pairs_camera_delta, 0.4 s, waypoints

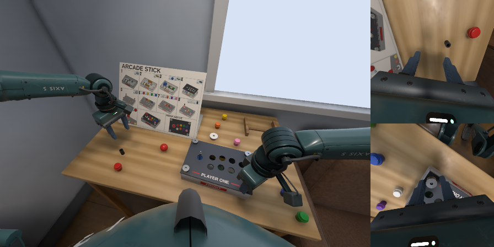R 199 196 437, 0 72 69, -87 34 -36, 34. L -268 32 576, 0 72 69, -52 59 -62, 54. Base. Camera 514, 0 -72 -69

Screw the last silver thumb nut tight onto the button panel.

R: position x=+0 y=+0 z=+0 rotation rx=+0.1 ry=+12.4 rz=+11.9 grip=-16 | L: position x=+0 y=+0 z=+0 | base forward=+0 left=+0 turn_left=+0.0
